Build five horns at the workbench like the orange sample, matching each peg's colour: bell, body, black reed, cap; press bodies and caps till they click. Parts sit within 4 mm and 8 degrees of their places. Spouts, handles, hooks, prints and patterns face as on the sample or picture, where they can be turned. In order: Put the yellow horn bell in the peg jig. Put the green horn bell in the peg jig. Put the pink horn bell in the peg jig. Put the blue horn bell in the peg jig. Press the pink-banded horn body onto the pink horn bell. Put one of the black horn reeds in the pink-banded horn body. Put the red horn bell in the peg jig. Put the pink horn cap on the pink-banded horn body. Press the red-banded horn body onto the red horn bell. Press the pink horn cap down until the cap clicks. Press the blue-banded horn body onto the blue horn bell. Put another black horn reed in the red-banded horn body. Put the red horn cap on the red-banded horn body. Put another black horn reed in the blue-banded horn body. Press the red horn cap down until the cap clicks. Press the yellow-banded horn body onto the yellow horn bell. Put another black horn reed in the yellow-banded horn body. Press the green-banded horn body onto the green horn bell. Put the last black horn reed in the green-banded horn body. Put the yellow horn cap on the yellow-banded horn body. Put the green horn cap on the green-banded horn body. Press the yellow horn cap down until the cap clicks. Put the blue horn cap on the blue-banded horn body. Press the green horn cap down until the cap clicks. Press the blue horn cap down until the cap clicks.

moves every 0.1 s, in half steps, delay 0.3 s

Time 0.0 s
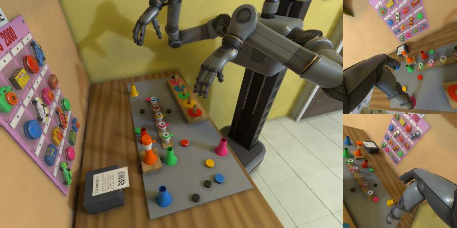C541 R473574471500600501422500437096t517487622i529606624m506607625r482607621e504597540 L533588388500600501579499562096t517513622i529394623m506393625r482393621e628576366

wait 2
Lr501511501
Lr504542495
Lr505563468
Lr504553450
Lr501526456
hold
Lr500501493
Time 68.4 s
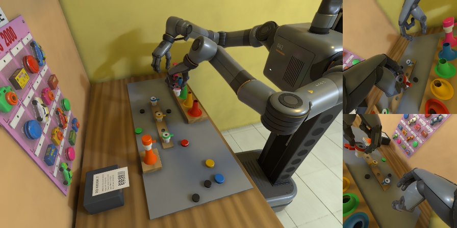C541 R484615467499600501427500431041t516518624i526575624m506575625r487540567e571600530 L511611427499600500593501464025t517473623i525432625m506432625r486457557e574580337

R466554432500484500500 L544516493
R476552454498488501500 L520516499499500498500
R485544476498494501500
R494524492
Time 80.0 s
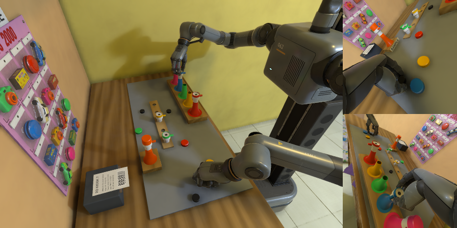C541 R510622480501600498442499418024t517527623i525569624m506568624r486543556e594604544 L530653331499600500594501465023t517473624i526431626m506435625r487460567e640608307

R495540503 Lt502482494i499511497m500510496
Lt502485495i499509497m500509496r500500497
R495536503 Lt502487496i499510497m500509497r500500497
R496526502 Li499509498m500508497r500500497
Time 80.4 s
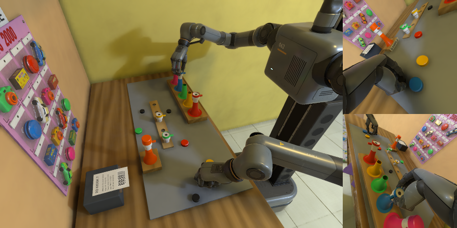C541 R510623480500600497442498418024t516527623i525568624m506568624r486543556e594604544 L530653331500600501594501465016t517469623i525436625m506437624r487460565e640608307

R498518501 Lt502488497i499508498r500500497
R498516501 Lt501489497m500506497r500500497
Li500506498m500505498
Lt501490498i500505499r500499497
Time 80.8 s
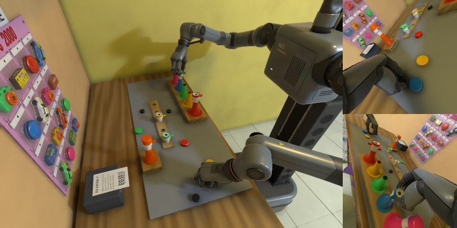C541 R510623480501600498442499418024t516527623i525568624m506568624r486543556e594604544 L530653331500600501594500465016t517470623i525437625m506437624r487460561e640608307

Lt501491498i500504499m500504499
R497516499t504530489i499485496m500485495 Lt501492498
R499510498t501511498i500495499m500495499 Lt501493498r500499499
R502504499t500499500i500501500m500501500 L497504499i500504499
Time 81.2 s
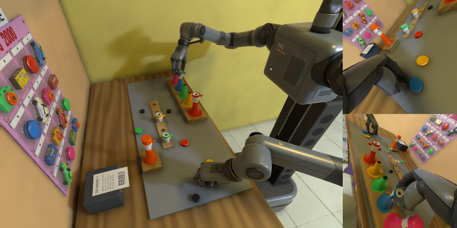C541 R510623480501600497442499418024t516527623i525568624m506568624r486543556e594604544 L530653331500600501594500465017t517470623i525437625m506437624r487459558e640608307

R502502499t500499500i500501500 L497484499t501494499i500503499m500503499r500499499
Rt500499500i500502500m500502500 L498456501
R500502500t500498500i500502500m500502500 L492428515500502500500t501492498i500504499
Rt500494500i501506500m500506500r500499502 L486416534500504500500
Rt501491500i501507500m500508500r500499505 L475422556500506500500t501493498i500503499
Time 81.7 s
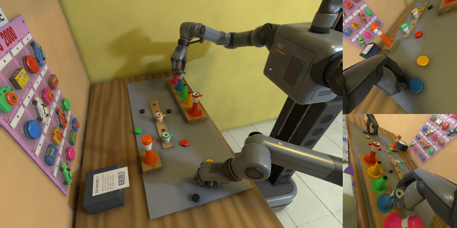C541 R510623480502600498442499418029t516524623i526570624m506570624r486543556e594604544 L530651331500600501594500465017t517471623i525437625m506438624r486458557e640606306

Rt501494500i500505500m500506500r500497506 L468436576500508500500
R500500500t501498500i500501500m500501500r500498506 L467450587500510500500i500504499r500500501
R500494500i500499500r500499505 L469460595501510502500t500492498
R500476500r500500504 L475464599501510502500t500491498i500505499m500504498
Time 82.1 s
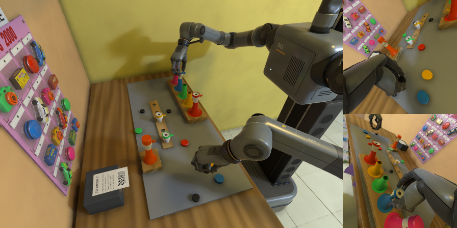C541 R510623480502600498442499418042t516518623i526576624m506576624r487542560e594604544 L526634340500600501592500461017t517470623i525436625m506437625r486458556e630603305

R499456498 L480464599500512500500
R495438494500502500500 L485464601500512500500t501491498r500500499
R487432489500506500500t500502500i500498500m500498500 L490464600501510502500
R475452479500512500500t500504500i500496500m500496500 L497464601501510502500
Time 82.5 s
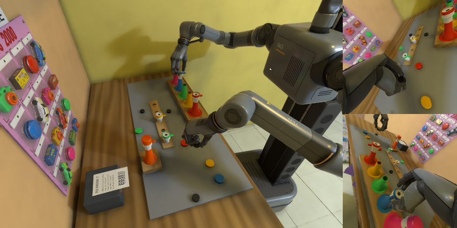C541 R510619480502600498442500418042t517517623i526576624m506576624r487540566e593602544 L520625361500600500589500454017t517470623i525437625m506437624r486458557e614604310

R466484470500516500500t500501500i500499500m500499500 L501466601500512500500t501493498
R458522463501516502500t500509499i500496500m500496499r500500499 L506468601500512500500i500504499
R457546462501518502500t500501500i500499500m500499500r500500501 L511470603503512501500m500503499
R466548470500516500500t500506500i500497500m500497500r500500499 L518472603503510501500
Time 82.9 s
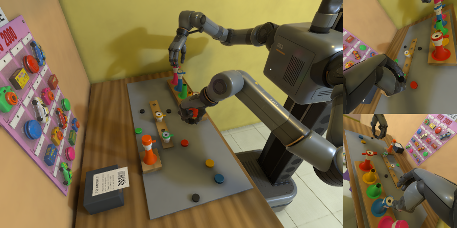C541 R506608476502600498437500422037t517520623i526574624m506573624r487540566e585597542 L518617383500600500585500447017t517470623i525437625m506437624r486458556e600604317

R478536480500510500500t501514497i499492499m500492499r500500498 L522474602500510500500t501491498i500505499m500504499
R490520489501506502500t500502500i500499500m500499500r500501500 L527480599500510500500
Rt500495501i500502501m500502501r500500501 L530488591501510502500
Rt499490502i500504501 L525502568501508502500t501492498
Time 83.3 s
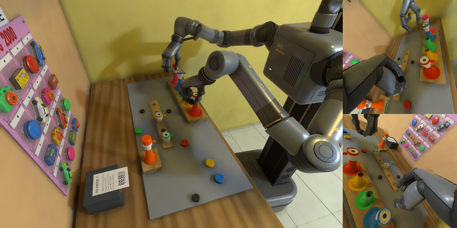C541 R498616469502600499429501430030t517524623i526571624m506571624r487540566e580600537 L521611405500600500580500440017t517470623i525437625m506437624r486458556e588602327

R500500500 L517512545502506499500t501493498
L508512520t501494499i500504499m500503499
hold
Lt500495499i500503499r500500501
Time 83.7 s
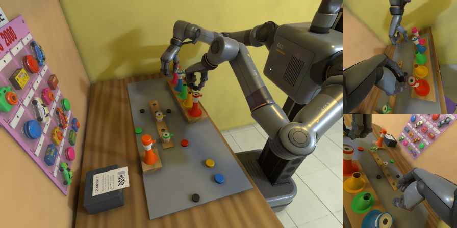C541 R497618469501600499427500431032t517523624i526571625m506571625r487540566e580601537 L526609423499600500576500435017t517470623i525437625m506437625r486458556e581602335

Lm500502499
Lt500496499r500500502
Li500502499
Lr500501502
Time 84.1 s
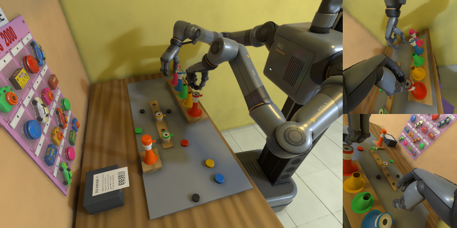C541 R497618468501600499427500431033t517522624i526571625m506572625r487540566e580601537 L527611424500600501576500434017t517471623i525437625m506437625r486458557e582603335

Lt501494498i500503499
L500502500t501492498i500504499m500503499r500501500
L499514498501500502500t501491498i500505499m500504499r500499499
L499528498t501489497i500506498m500505498r500499498
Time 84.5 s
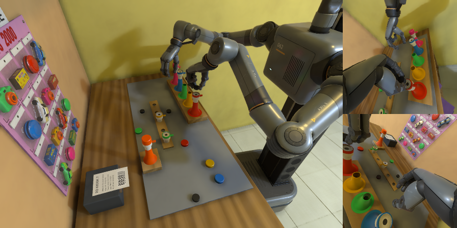C541 R497618468501600499427500431033t517522624i526571625m506572625r487540566e580601537 L527611424500600501576500434018t517471623i525437625m506437624r487458559e582603335

L501532497t501489497
L502528499
L500520500
L500516500
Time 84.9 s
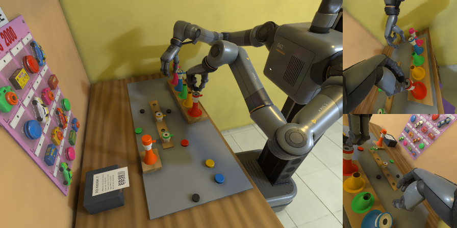C541 R497618468501600499427500431033t517522624i526571625m506572625r487540566e580601537 L527615424499600501575501434017t517470623i525437624m506438624r487458558e583605334

hold
Lt501488497i500506499m500505498r500499499
L500506500t501486496i500507498m500506498
hold
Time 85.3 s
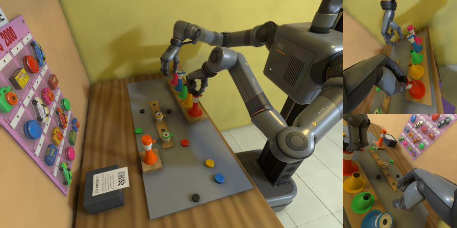C541 R497618468501600499427500431033t517522624i526571625m506572625r487540566e580601537 L527618424499600501576502434017t517470623i525437624m506438624r486458557e585606334

Lt501489498i500505499m500505499
L500504500t500496500i500501500m500501500
L500502500t500501500i500499500m500499500
L500502500i500498500m500498500
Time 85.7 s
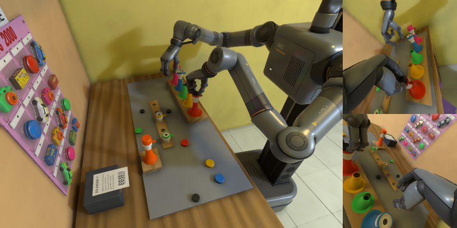C541 R497618468501600499427500431033t517522624i526571625m506572625r487540566e580601537 L527618424499600501576502434016t517470623i525437624m506438624r486457556e585606334

R496500497 Lt500502499i500498500m500497500
R483506484500506500500 Lt500502500i500497500
R463512468500516500500 L500500500t500506500i501494500m500493501r500501502
R443520448500524500500 L499498498t500506500i501494500m500491501r500501505
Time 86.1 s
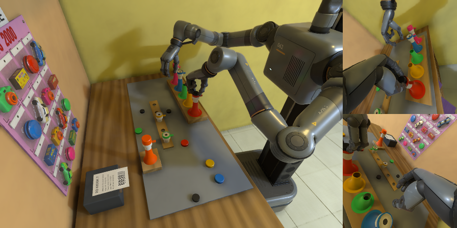C541 R497618468501600499427500431033t517522624i526571625m506572625r487540566e580601537 L527618424499600501576501434020t517472623i525435625m506437623r486457556e584606334

R429526438501530502500 L499490498t500504500m500490501r500501505
R423530430501534502500 L498474496m500492501r500501505
R422532428501536502500 L496460488501502502500m500499500r500501505
R423534430501534502500 L490466464500508500500m500502500r500501504
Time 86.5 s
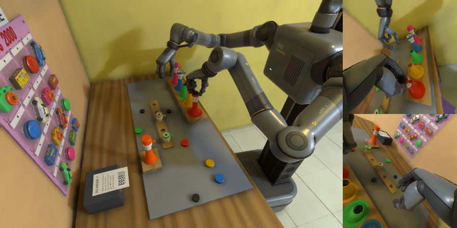C541 R488621460501600499419500441033t517522624i526571625m506572625r487540566e571603528 L527618424499600501576501434032t517477623i526429625m506430624r487458559e584606334

R425538431502534504500 L482484440500514500500t500503500i500497500m500500499r500501503
R429544433502532504500 L473510419500518500500t500504500i500496500m500498500r500501502
R434550440501528502500 L470530409499518498500
R454550459501520502500 L470544409499518498500
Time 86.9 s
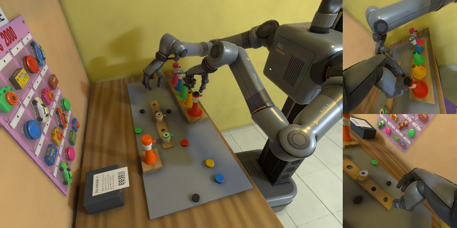C541 R471628446501600500407501464033t517522624i526571625m506572625r487540566e559604509 L525611419499600501573502431034t516478623i526428625m506427624r487459565e585603330

R475542479501512502500 L470552414498520501500
R492524493 L473558419498520501500
R499508498499502503500 L475562423499518498500
L478568428499514498500
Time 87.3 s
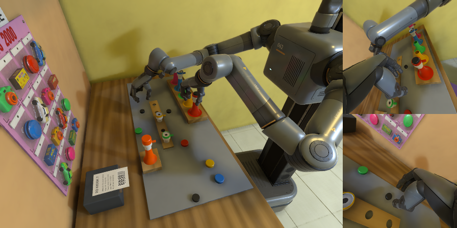C541 R459638434500600502402500480033t517522624i526571625m506572625r487540566e554605494 L518618400500600501563501422041t516482623i526425625m506424624r487460566e594604322

L480568436498512501500
L486558456498510501500
L492544477
L498524492
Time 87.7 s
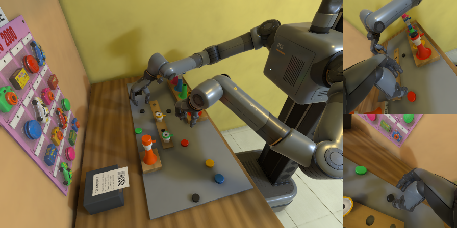C541 R458640434499600501402499482033t517522624i526571625m506572625r487540566e554605493 L513632383500600501552501415041t516482623i526425625m506424624r487460566e600607319

hold
R500500500
hold
hold
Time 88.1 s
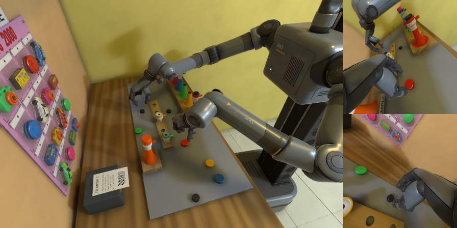C541 R458640434499600501402499482033t517522624i526571625m506572625r487540566e554605493 L512640379500600501549501413041t516482623i526425625m506424624r487460567e601608319

R500522500 L500522500500502500500
R499544498 L501542502
R499552498502500499500 L501550502
R499544498 L500542500499500498500
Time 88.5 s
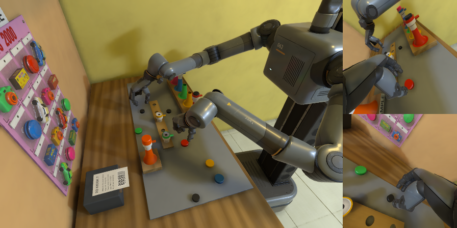C541 R458641434499600501402499482033t517522624i526571625m506572625r487540566e554606493 L512642379500600500549501413041t516482623i526425625m506424624r487460566e601609319

R502536499 L500534500
R503526501 L500526500500500500500
R501514502
hold
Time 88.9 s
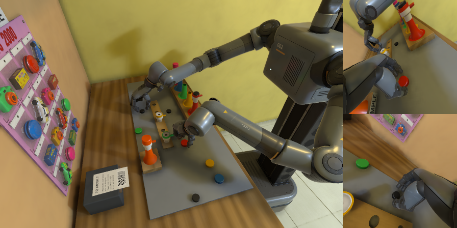C541 R458651434499600502402500482033t517522624i526571625m506572625r487540566e556609491 L512651379501600500549500413041t516482623i526425625m506424624r487460567e602612321

L500502500
hold
Rt500504500i500496500m500497500 Lt500497500i500503500m500503500
Rt500507500i499494500m500494500 L500504500t500495500i500505500m500505500
R500504500
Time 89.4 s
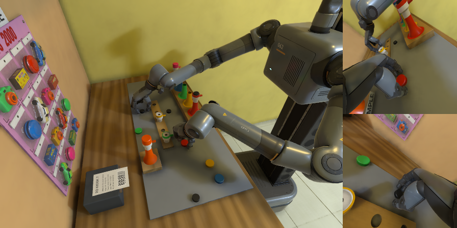C541 R458653434499600502402499482033t517522624i526571625m506572625r487540566e556609491 L512653379500600500549500413041t516482623i526425625m506424624r487460567e602613321

Ri499494500m500494500 Lt500496500i499505500m500505500
Ri500499500m500499500 Lt500496500i499506500m500505500
Rt501518495i499492497m500493497r500500499
Rt503531489i499486495m500487494r500500497 Lt500501500i500504499m500501500
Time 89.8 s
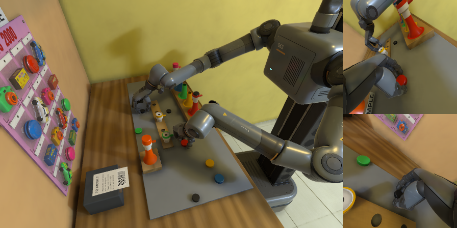C541 R459653434499600502402500482024t517524624i525565625m506566625r487540566e556609491 L512653379500600501549501413033t516477623i526426625m506430624r487460567e602613321

Rt503530489i499485495m500486494 Lt501486497i499509498m500506498r500500499
R497500499t503520493i499490497m500490496r500500497 L501502497t503472491i499515496m500513495r500500497
R497478499t502516495i499491498m500491497r500500497 L499482498t504465487i499516495m500517493
R500450500t502515496i499492498m500493498r500500497e490480512 L499458503t503469488m500516493r500500497
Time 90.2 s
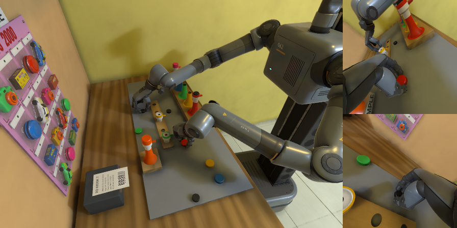C541 R459653434499600502402500482015t516531623i525562624m506563624r487540564e556610491 L512653379500600501549500413029t517476623i526431624m506432625r487460566e602613321

R501418502t502513497i499493498m500494498r500500497 L504428512500498500500t503472490r500500497
R507400505500498500500t502510497i500494498m500495498r500500497 L510412524500494500500t503474491i499514496m500515494r500500497
R524396519500492500500t502508498i500496498m500496498 L514408540500490500500t503478493i499512497m500513495r500500497
R542408537500484500500t501506499i500497499m500497499r500501498 L517418554500488500500t502480494i499510498m500511496r500500497
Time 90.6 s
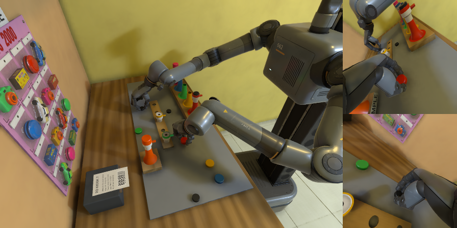C541 R458644434499600502402499482016t516530623i525562625m506563624r487540561e554606493 L512645380501600500549500413025t516473623i525432624m506432624r487460563e601610320

R558428555500476500500t501505499 L521424566500486500500t502482495i499509498m500510497
R571446567499472498500t501508498i500496499m500496499r500501499 L524428576500486500500t502484496i499508498r500499498
R578456572499470498500r500501499e544494597 L525432577500484500500t502486496i499507498m500509497r500499498
R580460571499468498500t500507498r500501499 L527436576503482501500t501487497
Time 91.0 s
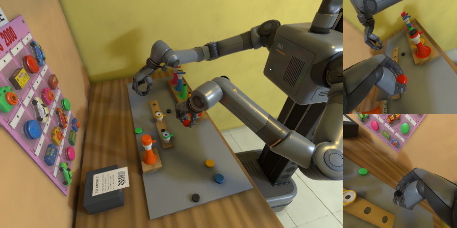C541 R466624441498600502404499472017t517529624i525562624m506563624r487541558e556602505 L516626390500600500557500418025t517474623i525432624m506432624r487460559e597606320

R582462570501468497500r500501499 L528438578503482501500i500506499m500508497r500499499
R582466570501468497500 L526442579500484500500m500509497
R583468572500468500500 L525450577500484500500t501484496i499507498r500498499
R581472573499468498500 L525462573500484500500
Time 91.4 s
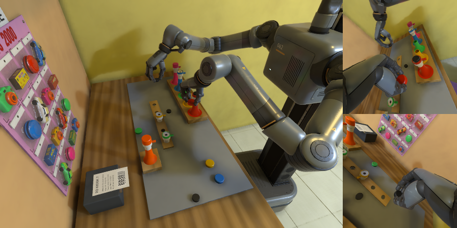C541 R483615456499600501413499451017t517529623i525562624m506563624r487542557e567601524 L521612407500600501567501425026t517474623i525432624m506432624r487459557e589603326

R581478573501468497500t501508498m500496498 L519484553500488500500
R577486565501470497500 L511504533500494500500
R559504548499478498500 L505508513503496501500
R536516531499486498500t501509498i500495499 L501504502m500509497
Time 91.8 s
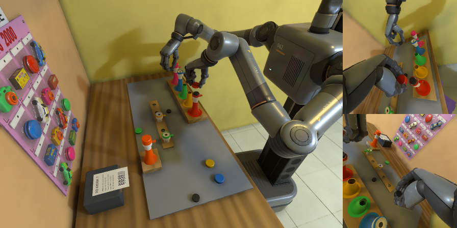C541 R501609472498600501427499432017t517529623i525562624m506563624r486542557e582599539 L526604422500600500574500433026t516474623i525432624m506432624r486457556e580599334

R517516516501492497500t501510497m500495498 L499502498500500500500
Lt502483496
hold
Rt501509498
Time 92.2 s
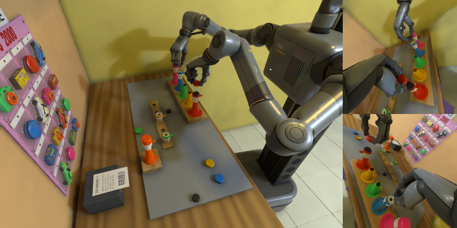C541 R510611479499600500436499424016t517529623i525562624m506563624r486542557e592600544 L527605424500600501576501435026t516474623i525432624m506432624r486457556e580599335

hold
hold
R500514500498500501500 L500520500
R501530502 L502540499
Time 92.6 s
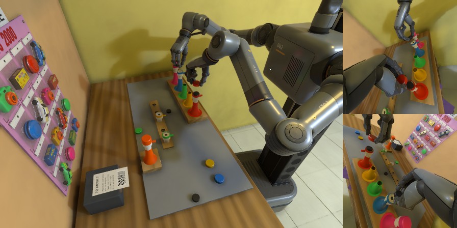C541 R510611479499600500436500423016t517529623i525562625m506563624r486542557e592600544 L527605424500600501576501434026t517474623i525432624m506432624r486457556e580599335

R503534501 L502546499t501484496
R502528499t501508498m500496498 L500540500
R500520500 L502532499
R500516500m500496499 L500520500
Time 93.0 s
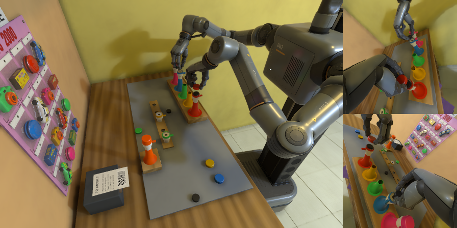C541 R510616479499600500436499423016t517529623i525562625m506563624r486542557e594602544 L527612424500600501576501434026t517474623i525432624m506432624r486457556e582603334

L500510500
hold
R500504500
hold
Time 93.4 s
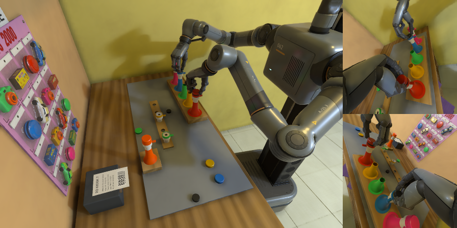C541 R510619479499600500436499423016t517529623i525562624m506563624r486542557e595603544 L527617424500600501576501434026t517474623i525432624m506432624r486457556e584605333

Rt500506499i500497499m500497499 L500500500t501488497i500505499m500507498
R500502500t500502500i500499500m500499500 L500502500t500496499i500502500m500502499
Rt500499500i500501500m500501500 L500504500t500501500i500499500m500499500
Ri500502500m500502500 Lt500501500i500499500m500499500
Rt500499500i500503500m500503500 Lt500502500i500498500m500498500
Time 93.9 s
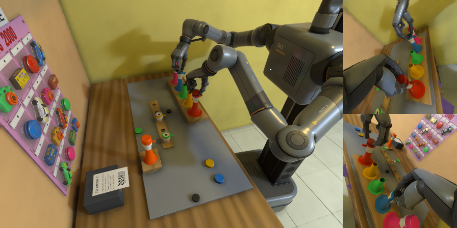C541 R510619479499600499436499423017t516529623i525562624m506563624r486542557e595603544 L527617424500600501576501434026t517474623i525432624m506432625r486457556e584605333

Rt500498500i500503500m500503500 Lt500502500i500498500m500498500
R500500500t500494500i501508500m500507500r500499502 Lt500506500i501494500m500494500r500501502
R500496500i501510501m500509501r500499505 Lr500502505
R500494500t501497500i501507501m500509501r500499505 L499498498i500497500r500503506
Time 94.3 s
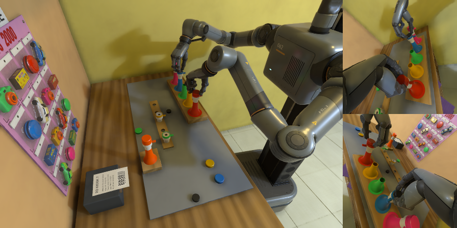C541 R510619479499600500436499423020t516527624i525563624m506565624r486542557e595603544 L527617424500600501576501434031t516477623i526430624m506430625r486457556e584605333

R502494499i500503500m500504500r500499506 L500492500r500502507
Rm500499500r500499505 L500486500r500501505
Rr500499504 L498482501r500500504
L496484505
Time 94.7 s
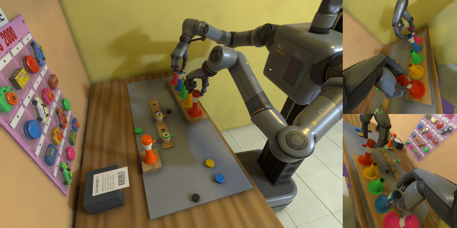C541 R510618479499600500436499423034t517522624i526572625m506574625r487541561e594603544 L527617424500600501576501434041t516482623i526425624m506424625r487459561e584605333

Rr500500501 L488490511
Rr500500501 L482496516501500502500
L479502520
L480506517501500502500
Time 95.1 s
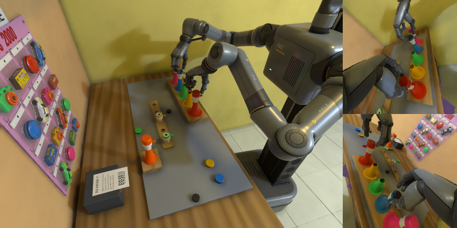C541 R510618479499600500436499423033t517522624i526572624m506572625r487540566e594603544 L526614425500600501576501435041t516482623i526425624m506424625r487460566e582603335

L488510511
L495514503
L497520499t501499500
L496528497t501498500
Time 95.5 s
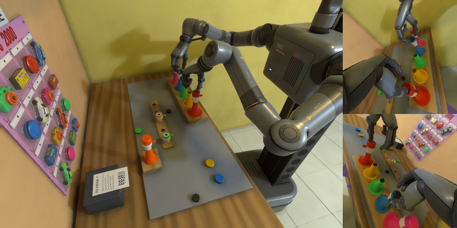C541 R510618479499600500436499423033t517522624i526572624m506572625r487540567e594603544 L522614429499600501575502434042t516483623i526425624m506424625r487460566e579603338

R496502500 L495534498502500499500
L495540498t501497500
L495544498t501496501
L495546498
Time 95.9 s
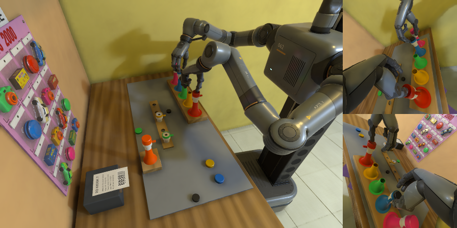C541 R511617479499600500436499423033t517522624i526572624m506572625r487540567e594603544 L522615429498600501575502434043t516484623i526425624m506424625r487460566e579603338

Lt502495501
L494542497t502495501
L496534497
L496526497t502494501
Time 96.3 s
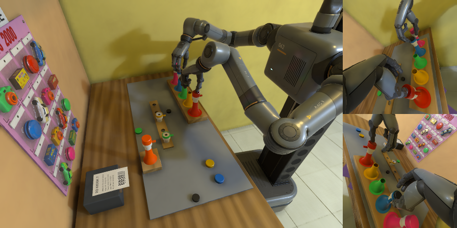C541 R511617479499600500436499423033t517522624i526572624m506572625r487540567e594603544 L522615429499600501575501434043t516484623i526425624m506424625r487460566e579603339

L496524497
L497524499
Lt502494500
hold
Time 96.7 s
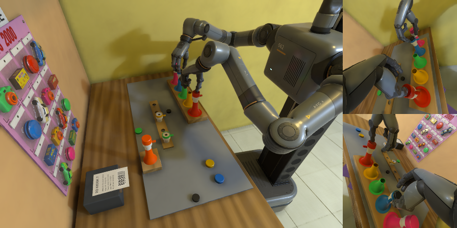C541 R511618479499600500436499423033t517522624i526572624m506572625r487540567e594603544 L521615429500600501575500434042t517483624i526425624m506424625r487460566e579603339

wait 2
R494504501 Lt502494500
R492506502
hold
Lt502494499
